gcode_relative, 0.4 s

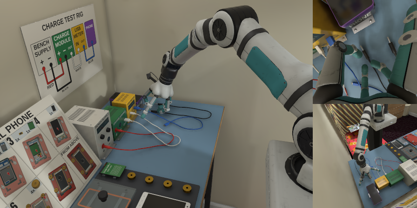R 644 -462 23, 33 5 -94, -93 -13 -34, 30, tips 0 -23 133, 113 -36 129, 14 18 132, -13 18 133, -113 -36 129. Base. Camera 272 520 647, 30 -81 -50, -94 -33 -4

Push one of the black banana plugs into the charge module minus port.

G91 G1 X-0.5 Y0.4 Z-12.2 A-0.2 B-0.3 C-0.4 S29.6
